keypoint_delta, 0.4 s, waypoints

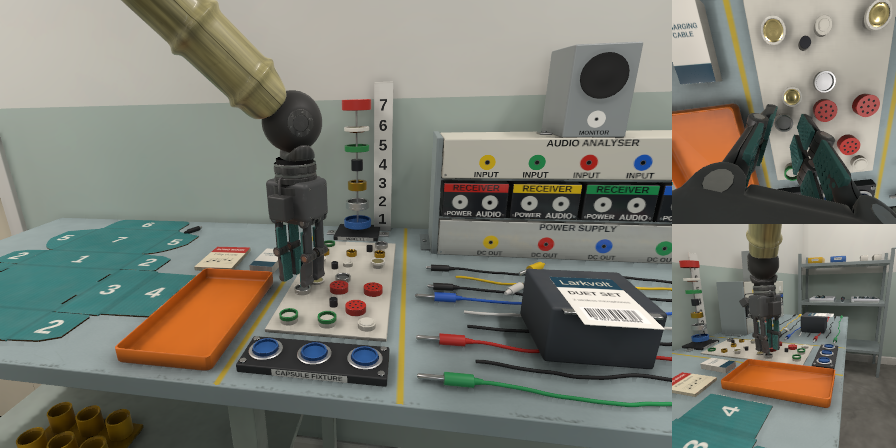R -63 269 588, 1 100 -1, 83 -1 -56, 30. Base. Camera 316, -1 31 95, 100 3 0

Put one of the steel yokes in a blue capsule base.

R500518498 B500500500
